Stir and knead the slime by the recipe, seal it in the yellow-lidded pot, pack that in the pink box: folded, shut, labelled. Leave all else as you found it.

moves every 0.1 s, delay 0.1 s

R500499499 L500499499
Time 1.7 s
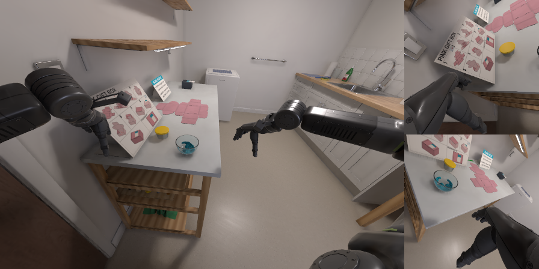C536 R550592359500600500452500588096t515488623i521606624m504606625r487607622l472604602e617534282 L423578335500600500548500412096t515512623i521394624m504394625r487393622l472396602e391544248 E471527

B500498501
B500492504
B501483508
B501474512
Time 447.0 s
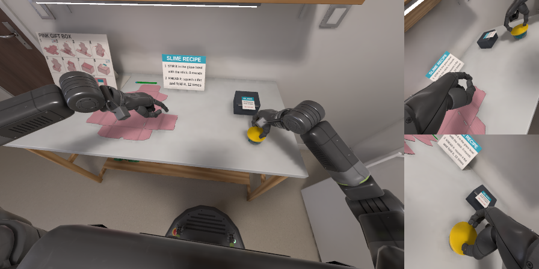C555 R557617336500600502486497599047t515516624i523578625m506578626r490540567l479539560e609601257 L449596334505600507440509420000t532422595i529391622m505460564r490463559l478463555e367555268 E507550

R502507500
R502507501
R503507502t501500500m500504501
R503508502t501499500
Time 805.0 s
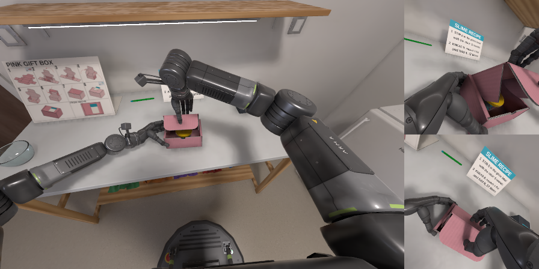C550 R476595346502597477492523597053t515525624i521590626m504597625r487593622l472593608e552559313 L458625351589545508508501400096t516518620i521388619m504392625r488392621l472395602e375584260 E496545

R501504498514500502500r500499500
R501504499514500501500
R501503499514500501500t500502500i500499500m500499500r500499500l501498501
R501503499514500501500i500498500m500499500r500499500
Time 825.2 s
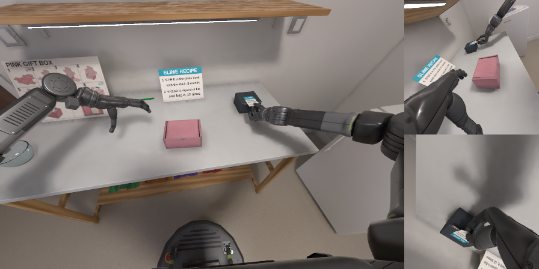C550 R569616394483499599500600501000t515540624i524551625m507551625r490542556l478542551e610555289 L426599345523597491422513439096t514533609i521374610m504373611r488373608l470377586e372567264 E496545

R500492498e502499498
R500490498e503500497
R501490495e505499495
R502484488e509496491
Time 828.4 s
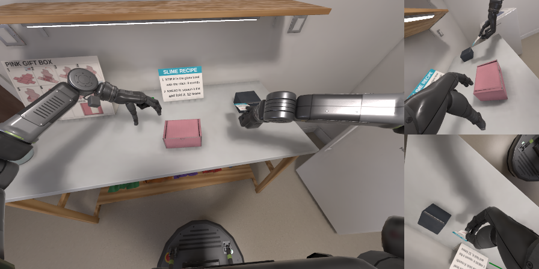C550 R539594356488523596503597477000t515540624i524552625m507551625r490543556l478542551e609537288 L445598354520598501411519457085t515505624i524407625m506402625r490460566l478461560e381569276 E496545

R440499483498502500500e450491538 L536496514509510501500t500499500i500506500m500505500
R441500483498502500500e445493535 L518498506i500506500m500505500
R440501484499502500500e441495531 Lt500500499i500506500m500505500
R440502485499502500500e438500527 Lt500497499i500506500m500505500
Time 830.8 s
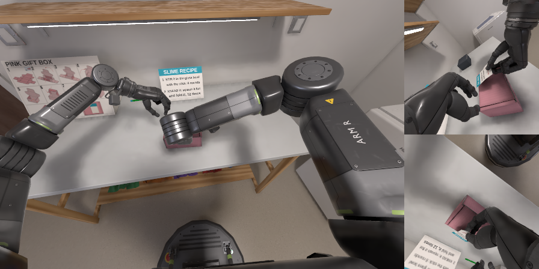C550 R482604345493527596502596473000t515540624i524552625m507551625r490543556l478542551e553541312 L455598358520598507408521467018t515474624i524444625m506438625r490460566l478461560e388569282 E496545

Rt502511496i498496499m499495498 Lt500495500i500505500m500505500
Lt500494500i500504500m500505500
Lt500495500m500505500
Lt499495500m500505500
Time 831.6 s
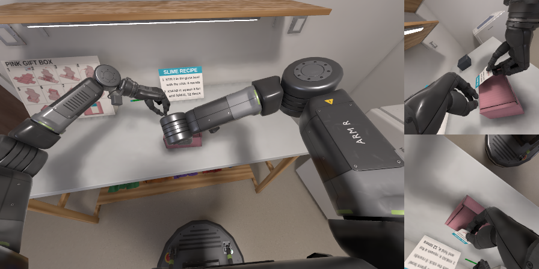C550 R482605345493527596502596473000t515541624i523553626m506551625r490543556l478542551e553542312 L459599358520598507408521467000t515462625i524449626m506449626r490460566l478461560e390570284 E496545

R502507498 L531507501t500498499i500501499m500501499
R501507498 L531507501t501493497i499504498m500504498r500500499l501500499e514501510
R501506498 L530507500t501487495i498507498m500507497r500500497l501500497
R502503498 L530506501501500500500t501486495i498507498m500507497
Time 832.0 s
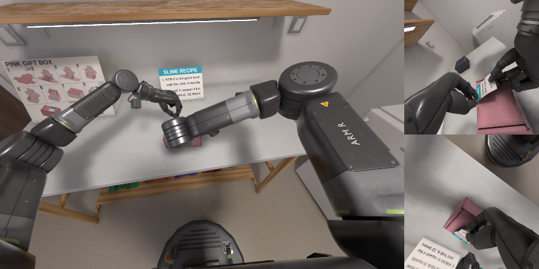C550 R482608344493527596502596473000t515540624i524552626m506551625r490543556l478542551e552544312 L472602359519598507408520467000t515458624i524450625m506451625r490460565l479461559e395571288 E496545

R502501499 L529507501t500496499i499502499m500502499r500500497
L520505500t500498499m500501499r500500497l501500497
L509501500
Lr500499498l500499498
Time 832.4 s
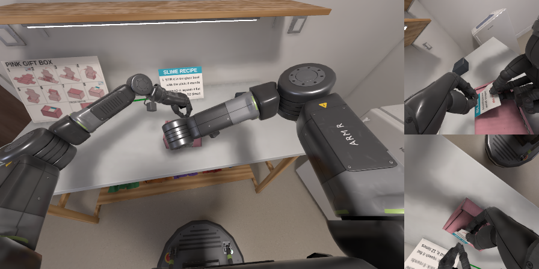C550 R482609344493527596502596473000t515540624i524552626m506551625r490543556l478542551e552544312 L480605360519598507408521467000t515459624i523450625m507450625r491460561l480461555e400573291 E496545

hold
L500499499r499499499
R499499498500502500500 L500505499i500502500
R498499498500504500500 L500511499
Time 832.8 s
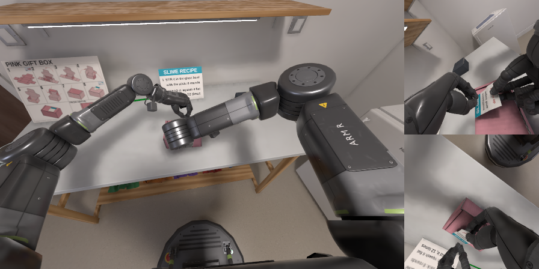C550 R482609344494527596502596473000t515540624i524552626m506551625r490543556l478542551e552544312 L479605360520598507408521467000t515459624i523450625m507450625r490459560l479460554e400573291 E496545

R498499498 L500514498
L501513498m499501500
Rm500497499 L501511499
L501507499
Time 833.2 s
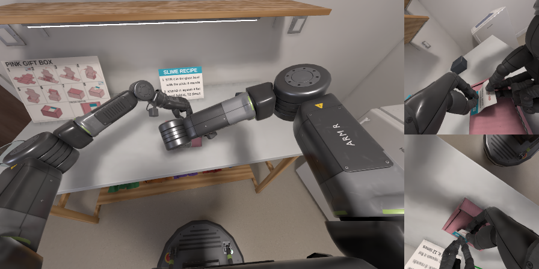C550 R482609344496527596501596473000t515540624i524552626m506551625r490543556l478542551e550544312 L479611359520598507408521467000t515459624i524450626m506450625r490459560l479460554e400576290 E496545

L501504499
L501504499
L501506499t501492498i499504498m500504498l500500501
Rt501510496m499495497 L501506499t501486495i498507497m500507496r500499499l500499500
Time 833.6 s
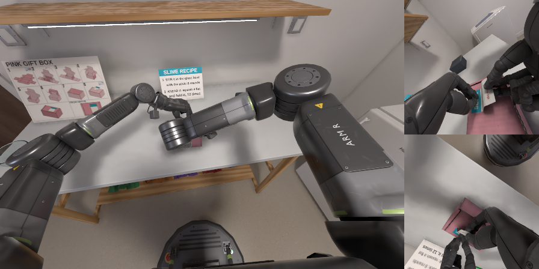C550 R481609344496527596501596473000t515540624i524551625m506552626r490543556l478542551e550544312 L479612360520598508408521467000t515458623i524450626m506450625r490459560l479460554e400577290 E496545

L501507499t502485494i497508496r500499498l500499498
Lm499507496r500499497
Li498507497l500499498
Li498508497r500499498l500499498
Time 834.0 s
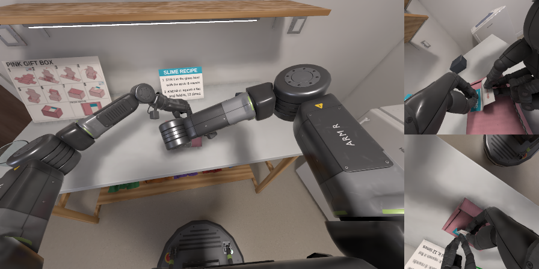C550 R482609344496527596501596473000t515540624i523551625m506551625r490543556l478542551e550545312 L479613360520598508408521467000t515455623i523449625m506451624r490458558l478459552e401577290 E496545

Lr500499498
Lt501488495
hold
hold
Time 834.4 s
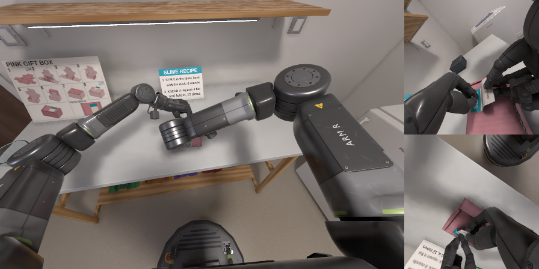C550 R482609344496527596501596473000t515540624i523551625m506551625r490543556l478542551e550545312 L479613360520598508408521467000t515455622i524449626m505451624r490457556l478458551e401577290 E496545

hold
Rt501506498i500498499m500497499
Rt500501500i500499500m500499500
Rt500499500i500501500m500501500
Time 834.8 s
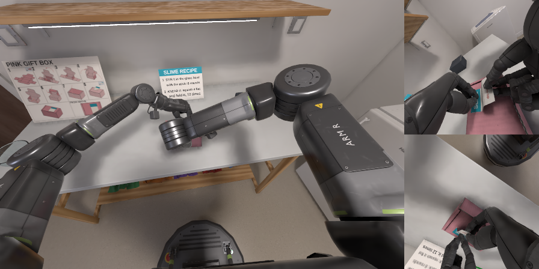C550 R482609344496527596501596473000t515540624i524552625m506552625r490543556l478542551e550544312 L479613360520598508408521467000t515455622i524449626m505451624r490457556l478458551e401577290 E496545

R502499500t500498500i500502500m500502500
Rt500498500i500503500m500503500
Rt500497500i500503500m500504500
Rt500494500i500508500m500511500r500499502l500499501
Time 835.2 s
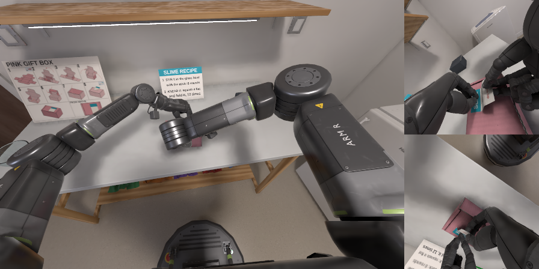C550 R482609344496527596501596473002t515537624i524554626m506553625r490543556l478542551e551544312 L479613360520598508408521467000t515455622i524449626m505451624r490457556l478458551e401577290 E496545

Rt500495500m500512500r500498506l501498505
Ri500506500m501514501r500499504l500499504
Rm501513502r500498506l500499503
Rm501514503r500499505l500500502
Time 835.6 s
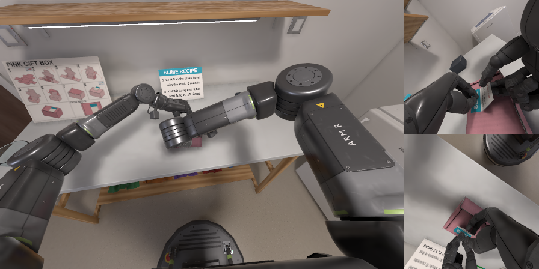C550 R482608345496527596501596473012t515532624i524561625m506557623r490541561l478540555e551544313 L479613360520598508408521467000t515455622i524449626m505451624r490457556l478458551e401577290 E496545

R501504498m501514503
Rm501515504
Rm501516504r500500501l500500502
Rm501516504
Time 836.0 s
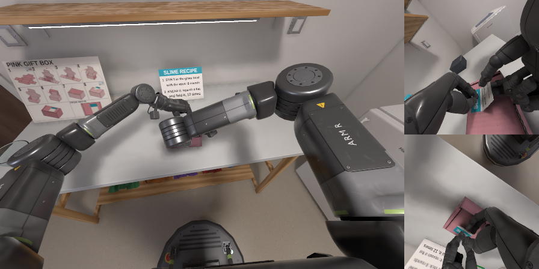C550 R481607345496527596500596473013t515532624i524562625m506558623r490540565l478540557e551544313 L479613360520598508408521467000t515455622i524450626m505451624r490457556l478458551e400577290 E496545

R502503498m501517504
R502499496m501517504l501500501e497494499
R502497493m501516504e497494499
R502498488m501513503
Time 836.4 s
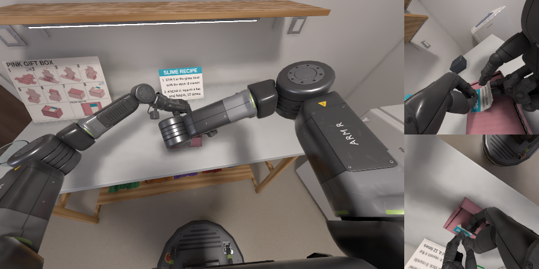C550 R482607344496527596501596473017t515532624i524562625m507566626r490540566l478540558e551543312 L479613360520598508408521467000t515455622i524450626m505451624r490457556l478458551e401577290 E496545

R502499484m500508502l500499501
R501498482m500504501
R501498482m500501501
R501496482m500492498
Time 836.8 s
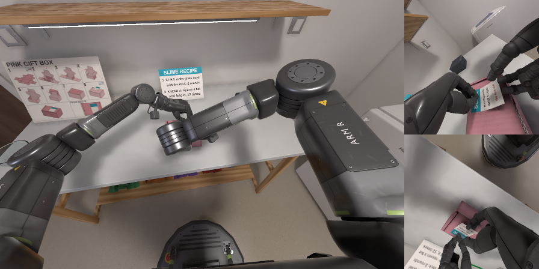C550 R482606337496527596501596473021t515532624i524562625m507573628r490540566l478539559e550542312 L479613360520598508408521467000t515455622i524449626m505451624r490457556l478458551e401577290 E496545

R502496482m500489498
R502496481m499491498
R508493482
R520487484e513487498
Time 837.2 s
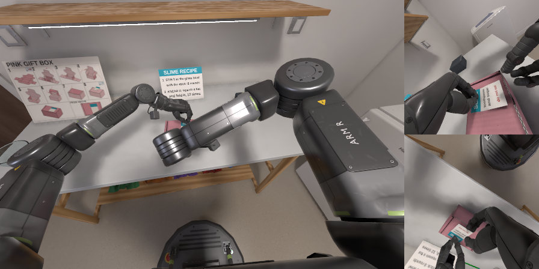C550 R483604329496527596501596473016t515532624i524562625m506563626r490540566l478539560e549541312 L479613360520598508408521467000t515455622i524449626m505451624r490457556l478458551e401577290 E496545

R534484487
R543484491
R547486496
R550488501
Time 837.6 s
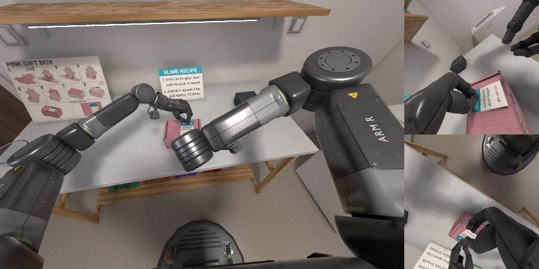C550 R499598326496527596501596473015t515532624i524562625m506563626r490540566l478539560e565535310 L479613360520598508408521467000t515455622i524450626m505451624r490457556l478458551e400577290 E496545

R553489503e557492484
R554489503e560490477
R555489503e561494471 Le500499500
R554490503e561498465
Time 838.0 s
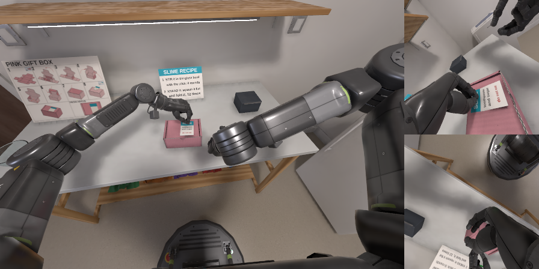C550 R521593327496527596501596473015t515532624i524562625m506563626r490540566l478539560e590532301 L479612360520598508408521467000t515455622i524450626m505451624r490457556l478458551e400577290 E496545

R544491503
R523496501
hold
R499499501
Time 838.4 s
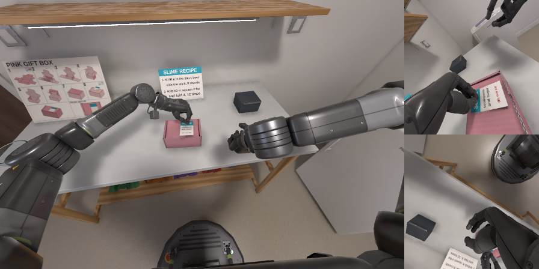C550 R532591328496527596501596473015t515532624i524562625m506563626r490540566l478539560e603532292 L479613360520598508408521467000t515455622i524450626m505451624r490457556l478458551e400576290 E496545

hold
R500499500
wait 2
R499500500
hold
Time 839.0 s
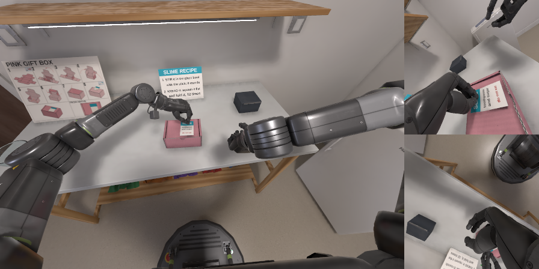C550 R532591328496527596501596473015t515532624i524562625m506563626r490540566l478539560e603532293 L479613360520598508408521467000t515455622i524450626m505451624r490457556l478458551e400576290 E496545

R500500500
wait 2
L502498496
L503492491
L503492483
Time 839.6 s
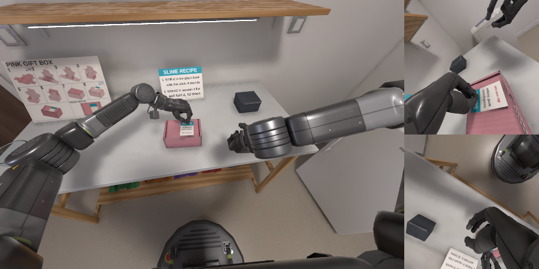C550 R532592328496527596501596473015t515532624i524562625m506563626r490540566l478539560e603532292 L480612359519598507408521467000t515455623i524450625m505451624r490457556l478458551e399576290 E496545

L502496477
L501503482
L500506492
L499508499
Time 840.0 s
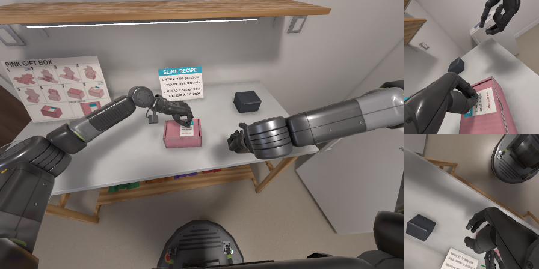C550 R532591328496527596501596473015t515532624i524562625m506563626r490540566l478539560e603532292 L480612352519598508408521467000t515455623i524450625m505451624r490457556l478458551e395577287 E496545

L500507500
L500505500
hold
hold
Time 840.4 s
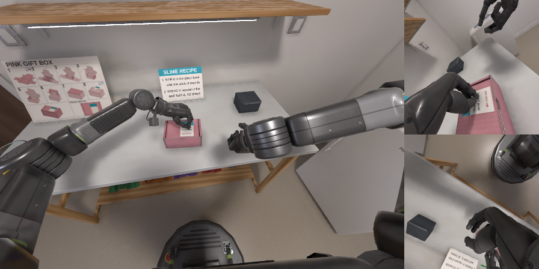C550 R532591328496527596501596473015t515532624i524562625m506563626r490540566l478539560e603532293 L480613353520598508408521467000t515455622i524450626m505452624r490457556l478458551e396577287 E496545

L500504499
L500502497
L500498495
L501495493
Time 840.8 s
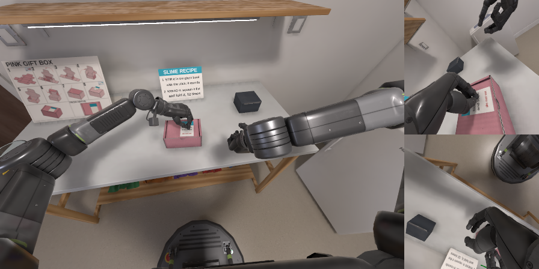C550 R532592328496527596501596473015t515532624i524562625m506563626r490540566l478539560e603532292 L480613351519598507408521467000t515455622i524450626m505452624r490457556l478458551e395577286 E496545

L501492491
L501493485
L501497479e490497493
L501503484e492499494
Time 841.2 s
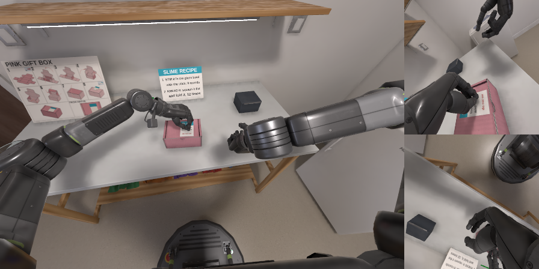C550 R532591328496527596501596473015t515532624i524562625m506563626r490540566l478539560e603532292 L481611347519598507408521467000t515455622i524450626m505452624r490457556l478458551e393576285 E496545

L500506494
L500509499
L500508500t501491497i498507497m500505498r500499499l500500499
L500506499t501494498i498506498m500503499
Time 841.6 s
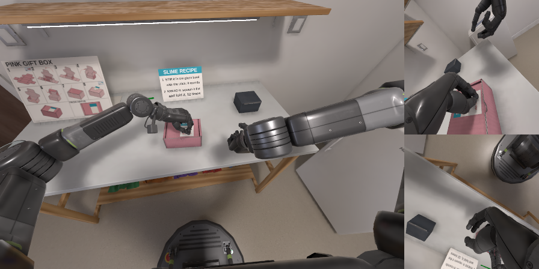C550 R532591328496527596501596473015t515532624i524562625m506563626r490540566l478539560e603532292 L481613345520598508408521467000t515455622i524450626m505452624r490457556l478458551e391577284 E496545

Lt501488495i497508496m500506497
Ll501500500
Li498509496
hold
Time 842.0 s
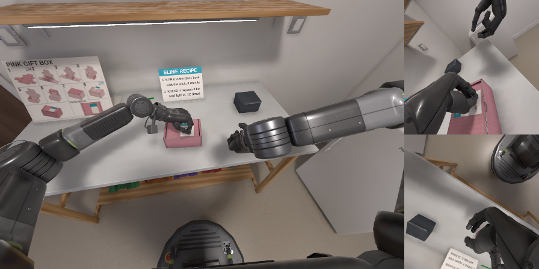C550 R532592328496527596501596473015t515532624i524562625m506563626r490540566l478539560e603532293 L481613345520598508408521467000t516455622i524449625m506452624r490456555l478458550e391577284 E496545

hold
Rt500494500i500506500m500506499 L500497499t501492497i498505498m500502498r500501501l500500501
Rt500488500i500512500m500511499 L500489499t500507501i500493501m501489501r499500503l501501503
Rt500483501i500517500m500516500 L499481499t499525502i501478501m501475502r500503508l501502507
Rt500487500i500512500 L495478497t500525502i501477500m501472501r500502506l501502505
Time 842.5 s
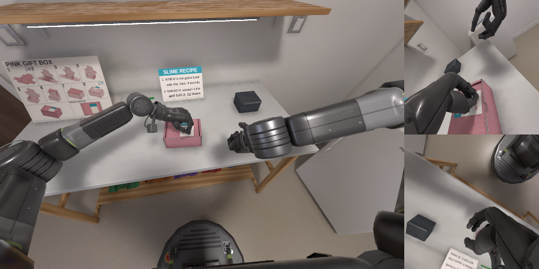C550 R532592328496527596501596473030t515524624i524570626m506570625r490540566l478539560e603532292 L481611345519598507408521467000t516456623i524446626m506447624r490457557l478459552e391575284 E496545

L484478492499495500500t499525501i500483499m500479500l500501503
Ri500502500 L471478488499489501500i498488499r500500502l500500502
L459479485498484502500r500500502l500500502e467481473
L453481483498482502500r500500502e466481467
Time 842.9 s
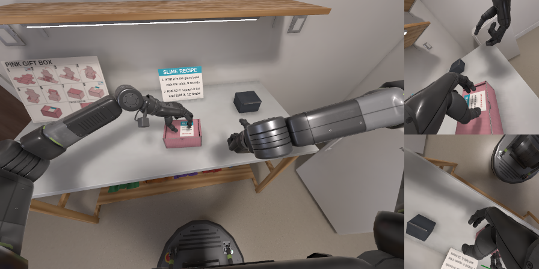C550 R532591328496527596501596473050t515514624i524579626m506579626r490540566l478539560e603532292 L472602341518598508411520458047t515484624i524424625m507421625r490459563l479460557e382570277 E496545

L451482482498481502500t500501500r500500502l500500502e467482463
L451482482498482502500
L451482482497482503500r500501501
L451482482497482503500r500501501l501501501
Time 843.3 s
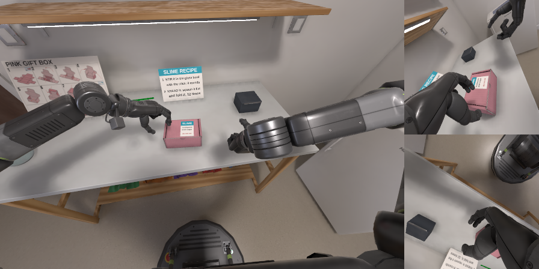C550 R532591328496527596501596473050t515514624i524579626m506579626r490540566l478539560e603532292 L452595334513599510425516435050t515486624i523421625m507421625r490459565l478460559e370563261 E496545

L451482481498481502500
L451482482498481502500
L451481482498482503500
L455483483497483503500
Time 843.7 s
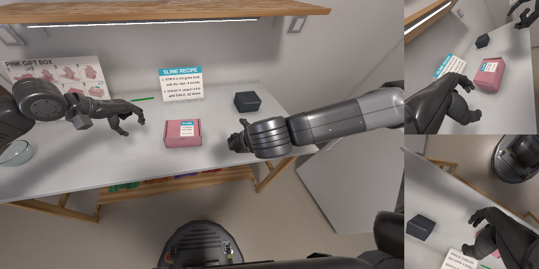C550 R532591328496527596501596473050t515514624i524579626m506579626r490540566l478539560e603532292 L431588327507599509445512417050t515486624i523421625m507421625r490460566l479461560e362557244 E496545

L472489489498489502500
L490495496
hold
L501499501500500500500
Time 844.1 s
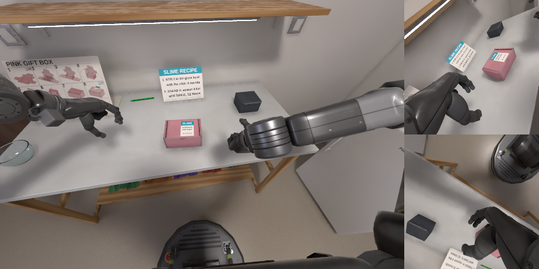C550 R532591328496527596501596473050t515514624i524579626m506579626r490540566l478539560e603532293 L421584323504600508456509411050t515486624i523421625m507421625r490460566l479461560e361556238 E496545

hold
hold
hold
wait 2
L502499500
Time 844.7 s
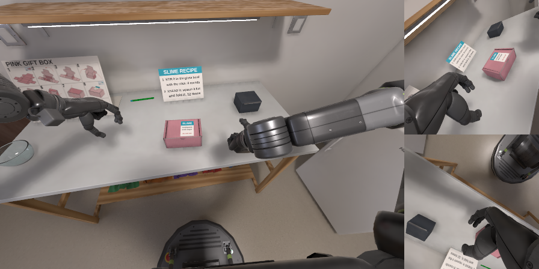C550 R532591328496527596501596473050t515514624i524579626m506579626r490540566l478539560e603532293 L421584324504600508456509410050t515486624i523421625m507421625r490460566l479461560e361556238 E496545

hold
L501499500
hold
hold
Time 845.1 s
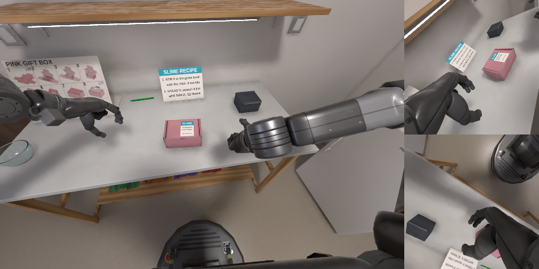C550 R532591328496527596501596473050t515514624i524579626m506579626r490540566l478539560e603532293 L421584324504600508456509411050t515486624i523421625m507421625r490460566l479461560e361556238 E496545

hold
hold
hold
hold
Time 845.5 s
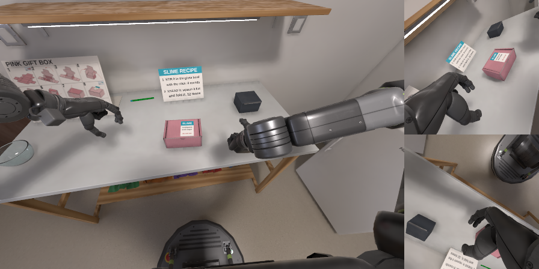C550 R532591328496527596501596473050t515514624i524579626m506579626r490540566l478539560e603532293 L421584324504600508456509411050t515486624i523421625m507421625r490460566l479461560e361556238 E496545

hold
hold
hold
hold
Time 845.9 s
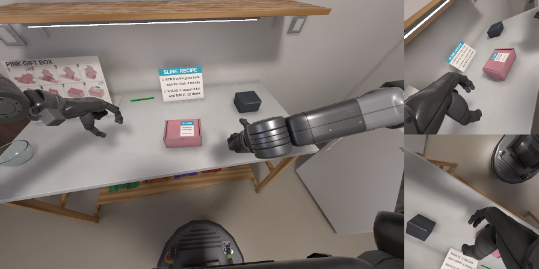C550 R532591328496527596501596473050t515514624i524579626m506579626r490540566l478539560e603532293 L421584324504600508456509411050t515486624i523421625m507421625r490460566l479461560e361556238 E496545

done
